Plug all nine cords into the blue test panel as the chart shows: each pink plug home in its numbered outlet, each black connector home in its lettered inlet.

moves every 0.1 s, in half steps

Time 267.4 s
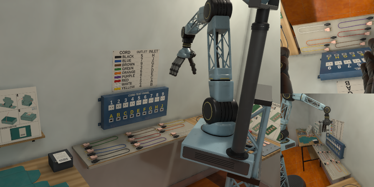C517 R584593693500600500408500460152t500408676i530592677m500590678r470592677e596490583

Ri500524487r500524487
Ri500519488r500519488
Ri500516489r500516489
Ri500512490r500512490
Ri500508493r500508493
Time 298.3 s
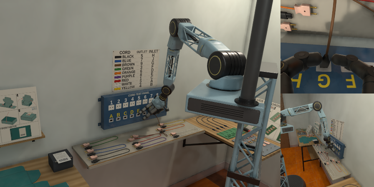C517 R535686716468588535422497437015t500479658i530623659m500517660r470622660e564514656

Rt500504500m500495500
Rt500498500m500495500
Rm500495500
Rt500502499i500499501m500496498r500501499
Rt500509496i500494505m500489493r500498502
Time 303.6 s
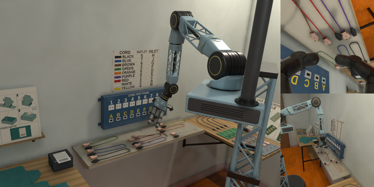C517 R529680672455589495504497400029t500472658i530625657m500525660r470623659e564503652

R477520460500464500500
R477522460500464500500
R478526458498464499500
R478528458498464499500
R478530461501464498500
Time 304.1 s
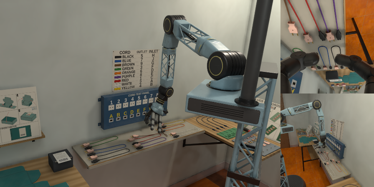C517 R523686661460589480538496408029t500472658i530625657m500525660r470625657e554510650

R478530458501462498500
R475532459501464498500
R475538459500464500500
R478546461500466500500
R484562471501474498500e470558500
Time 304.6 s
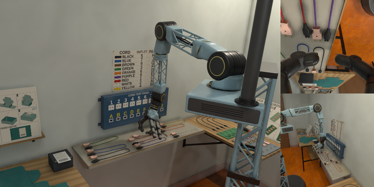C517 R517697650469590468566497425029t500472658i530625657m500525660r470625657e541520647

R489574483501486498500e483568506
R495568493500494500500
R499550497
R500524500
R500508500
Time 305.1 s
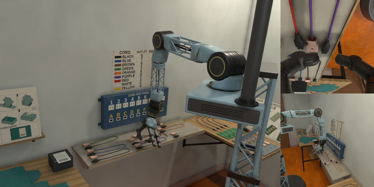C517 R516711648471590467570496428029t500472658i530625657m500525660r470625657e539534649

hold
hold
R510516503500504500500
R518534508500508500500
R518540508500508500500
R513538505
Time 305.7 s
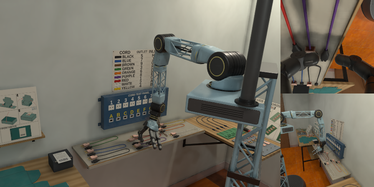C517 R519716649470590468567496426029t500472658i530625657m500525660r470625657e542540651

R504532500500502500500
R497524496
R486512492
R481506485
R475504479
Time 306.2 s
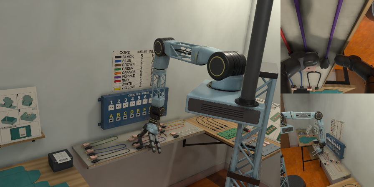C517 R517721648469590468566496425028t500473658i530625657m500524659r470625657e541545651

R475504479
R477504480m500502502
R478502481m500503502
R484502487t500501500m500503503e504498502
Rm500504503e505500503
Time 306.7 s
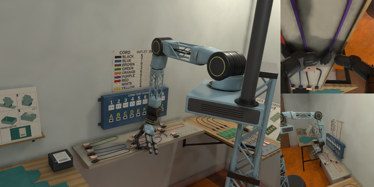C517 R512721644469590468566496425028t500473658i530625657m500523659r470625657e538544650

hold
R499504497
R499504497500502500500m500504503
R500504496500508500500
R503504495500512500500
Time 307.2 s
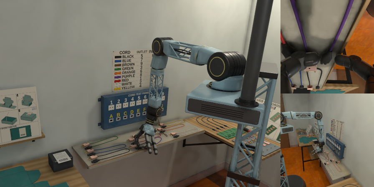C517 R511721644469590469564496423027t500473658i530625657m500524659r470625657e539544650

R503504495500514500500
R501504494502514501500m500505503
R500504496m500506504
Rt500502500m500502503
Rt500505500m500497501
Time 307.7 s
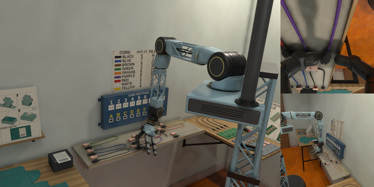C517 R512721643466590472557497418026t500473658i530625657m500523659r470625657e543543652

Rm500496501
Rt500505500m500496501
Rm500496501
Rt500503500m500497501
Rt500503500m500497501
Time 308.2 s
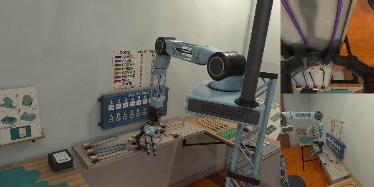C517 R512721643466590472557497418016t500479658i530625657m500518659r470625657e543543652

Rt500501498i500499501m500497499r500499500
Rt500502498i500496504m500495499r500498502
Rt500503498i500493506m500494498r500497503
Rm500494498r500493506
Rt500504498i500496503m500493498r500495504
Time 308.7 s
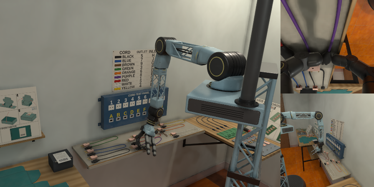C517 R512721643466590472557497418016t500479658i530619662m500518659r470621660e543543653

Rt500505498i500496503r500496503
Ri500495504m500492497r500496503
R500500500t500506497i500494504m500491496r500495504
R500486500i500495503m500490496r500494504
R500470500
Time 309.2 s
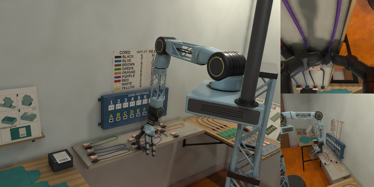C517 R512721643466590473557497418015t500479658i530612667m500518659r470614666e544542652

R500458500t500507496i500495503m500488495r500496502
R501458498t500507497i500492505m500490496r500492505
R500462500i500492505r500492505
R500468500i500492505r500492505
R500480500i500492504r500492504
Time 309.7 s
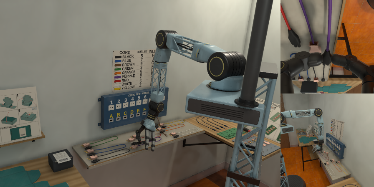C517 R512711643466590473557497418014t500479658i530604672m500517660r470605671e543532651

hold
Rt500506497i500495502r500494503
hold
R501496503500502500500i500497501r500496502
R502480513500514500500
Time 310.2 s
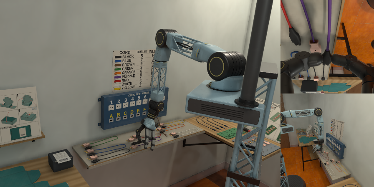C517 R512709643466590473557497418014t500480658i530596675m500517660r470596676e543531651

R505462523500526500500e536462513
R508450532501532498500t500507496m500489494e543452513
R507446533501534498500t500508496m500487493e545446509
R507446533499536497500t500510495m500484491
R506446535499536497500t500511494m500482490
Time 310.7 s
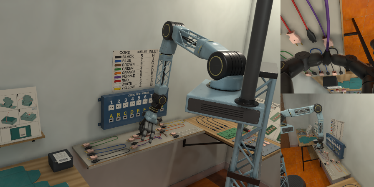C517 R513696652461591484530496405014t500480658i530594676m500517660r470595676e554518653

R506450535500536500500t500512493m500480488
R506456535500536500500t500514492m500479487
R508462534501536498500
R506468535501536498500
R507474533500536500500
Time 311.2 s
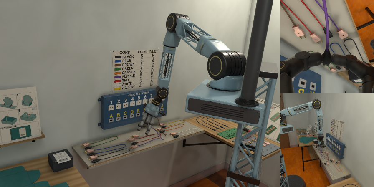C517 R515685661459591498496497400014t500480658i530594676m500517660r470595676e558507651

R507480536502536501500
R508486534500536500500
R507488533501536498500
R507488533501536498500e475490484
R505490532500536500500e476490485
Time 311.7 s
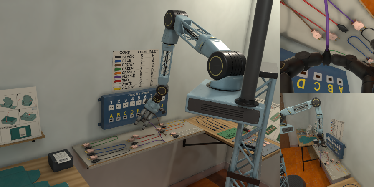C517 R517681671461591512463497407014t500480658i530594676m500517660r470595676e554503647

R507490536500538500500e475492484
R507490536501536498500e472490480
R507490533501536498500e470492479
R506490535503536499500e469494481
R501494539502536501500e470498484
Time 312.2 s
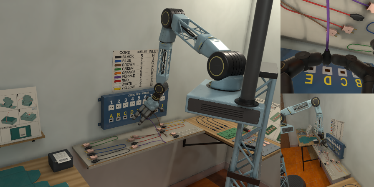C517 R519678681468591525434497425014t500480658i530594676m500517660r470595676e548501643

R496500544500534500500e471506486
R487514548501524498500e477522496
R477524546501512498500e483534506
R475528541
R478524531
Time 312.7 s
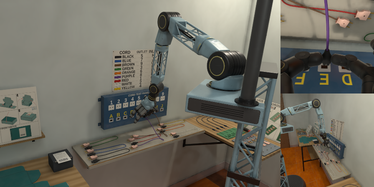C517 R515682694473591530421497439014t500480658i530594676m500517660r470595676e544507644

R489514517
Rt500512493m500481489
Rt500511493i500499501m500483490r500499500
Rt500508496i500497502m500488494r500497501
Rt500506496i500498501m500490495r500498501
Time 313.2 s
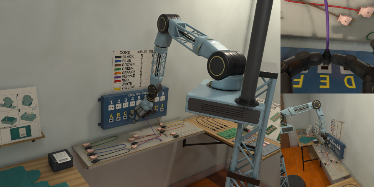C517 R514684696473591531421497439014t500480658i530594677m500517660r470593677e544509645

Ri500499500r500500501
Ri500501499r500501500
R499498506499498497500
R495496513496496495500
R494496515494494494500
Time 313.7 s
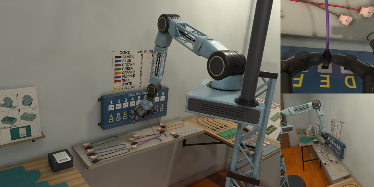C517 R513684697474592529422498438014t500479658i530593676m500517660r470593677e546509646

R497496514496494495500t500507496i500501500m500489494r500501499
R495496513m500490495
R493498508
R495500509
R495500509t500506497
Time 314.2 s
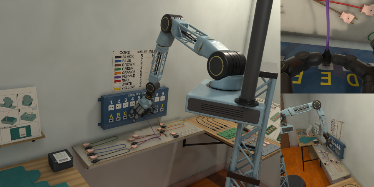C517 R512684700476593527423499436014t500479658i530595676m500517660r470594676e550510648

R493500508
R492498510t500507496m500489494
Rt500508495m500487493
R497498505500500500500t500510494m500485491
Rt500511494m500483490
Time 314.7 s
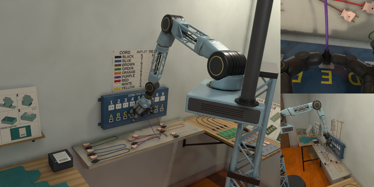C517 R511683702476593526424499436014t500480658i530595676m500517660r470594676e551510649

Rt500513493m500481489
Rt500514492m500479487
Rt500513493m500480489
R497500501501498503500t500510494m500483491
R496500498501494507500t500509495m500486492
R496500498501494510500t500508495m500487493
R496498498501494510500t500507496m500489494
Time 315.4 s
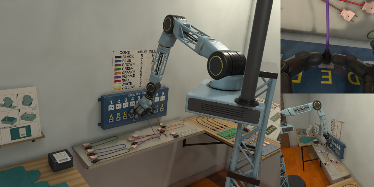C517 R511684701472592526426496433014t500480658i530595676m500517660r470594676e554510651

R494498499502496505500t500504497i500499500m500493496r500499500
R492500502t500504498m500494497
R490500506m500494496
R491500509t500505498i500501500m500493496r500501500
R491500511m500492496
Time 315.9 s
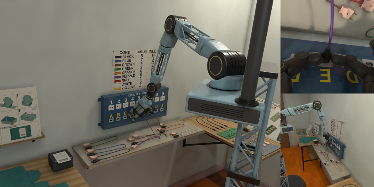C517 R510683702469591527427495432015t500479658i530594676m500517660r470594676e556511652

R490500510t500506497m500491496
Rm500492496
hold
hold
hold
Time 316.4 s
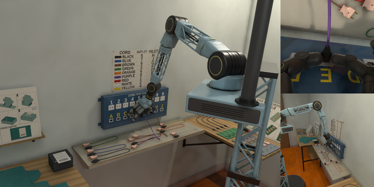C517 R509684703469591526427495432015t500479658i530595676m500517660r470595676e557512652

hold
hold
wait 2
Rt500503499m500495498
Rt500501500m500499500
Rt500499500m500501500
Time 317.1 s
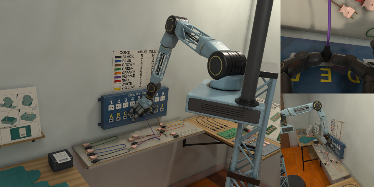C517 R509684703469591526427495431015t500479658i530595676m500517660r470595676e557512652

hold
Rt500498500m500502500r500501500
R495500504500502500500t500498500m500502500
Rm500502500
Rr500501499
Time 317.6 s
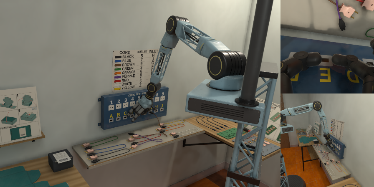C517 R509684703468591526428495431019t500477658i530595676m500519660r470595676e558512653

hold
hold
hold
hold
R498500499502506501500
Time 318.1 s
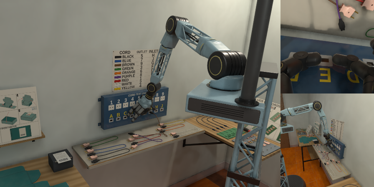C517 R509684703468591526428495431019t500477658i530595676m500519660r470595676e558512653

R501506489504510502500r500501500
R505510482507512504500
R509510480510512503500
R510508482508510502500i500509496m500501500r500508496
Ri500518490r500517491
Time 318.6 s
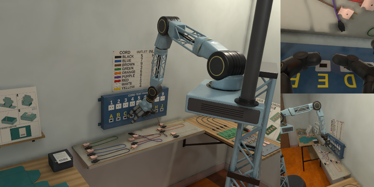C517 R510686699468588534423496437020t500477658i530599675m500520660r470599674e545512647

R504502500502502501500i500523486r500520488
R502500501i500519487m500501500r500517488
Rt500503500i500515488m500497500r500515488
Rt500506500m500495500r500510492
Ri500505496
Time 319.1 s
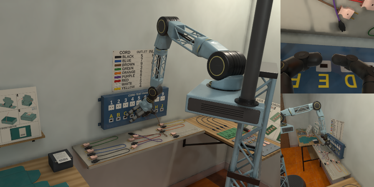C517 R511686699468588534422496437015t500480658i530624658m500517660r470624657e544512646

Rm500495500
Rt500503500m500495500
Rt500503500m500495500
Rt500504500m500495500
Rt500504500m500495500
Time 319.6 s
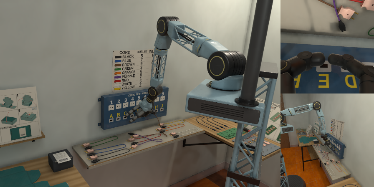C517 R511686699468588534422496437003t500484658i530625657m500511660r470625657e544512646

Rt500505499m500495500
Rt500505499
Rt500505499
Rt500500499m500498499
Rt500501499i500497503m500496498r500497503
Ri500495504r500495505
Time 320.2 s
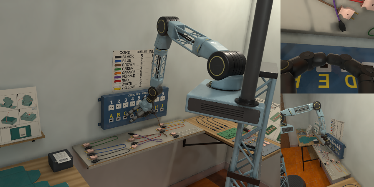C517 R511686699468588534422496437000t500487658i530624658m500507660r470624658e544512646

Rt500502499i500494505m500496498r500494505
R500496500i500495504r500495504
Ri500494505r500497502
R498496504i500494505
R494498506r500502498
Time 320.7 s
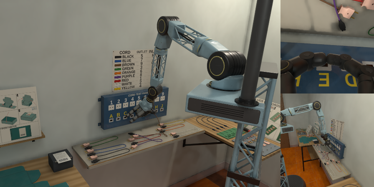C517 R510685700468588534422496437000t500487658i530615665m500507660r470612667e544512646

R493498508i500499500
R495500509t500501499i500502498
R495500509i500502499r500505496
R495500509i500497502
R495500504i500496503
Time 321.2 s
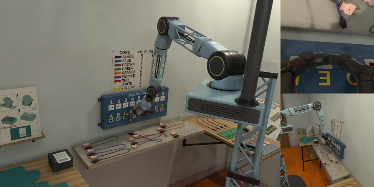C517 R509685702468588534422496437000t500487658i530614666m500507660r470612668e545513647

R496500503i500498501m500498499
Ri500498501
R500500500
R503500495
R506500494
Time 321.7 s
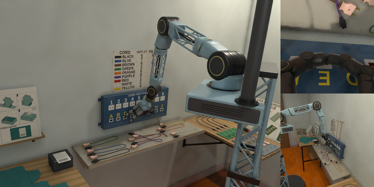C517 R509685701467588534423496437000t500487658i530611668m500507660r470612667e545513647

hold
R501500498
Rt500501499
hold
R496506498t500500499m500499499r500503497
R487526495497494501500t500493500i500505496m500507500r500508494
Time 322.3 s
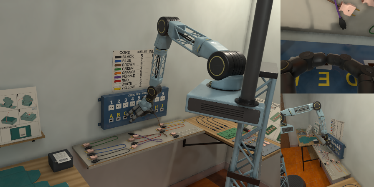C517 R509686701468588534422496437000t500487658i530611668m500507660r470612668e544513646

R478546490495490502500t500485501i500511492m500518500
R475556486495488502500t500482500i500513490m500522500
R473558483495486504500t500486500r500505496
R473558478495486504500i500505496r500505495
R476560482494486503500t500497500m500503500r500505495
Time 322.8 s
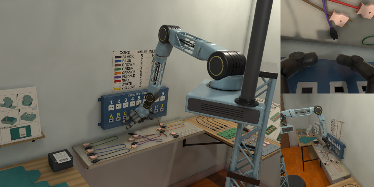C517 R502700697463589526430492429036t500470658i530624658m500529660r470620661e548527652

R471560486494486503500
R470554492494486503500
R472542496495488504500
R481528501496494503500t500501500
R490514501
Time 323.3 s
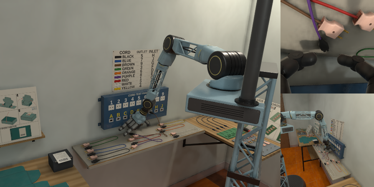C517 R495713695459589518438487422038t500468658i530625657m500529660r470619662e557542659

hold
hold
hold
hold
R494510506498498499500
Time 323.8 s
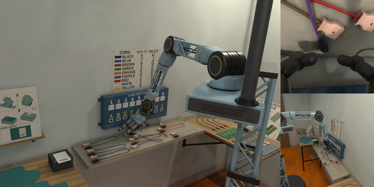C517 R494714695458589517439486422037t500469658i530625657m500529660r470619662e558543659

R491522513496498495500
R490530518
R490528515
R493526508
R498522504
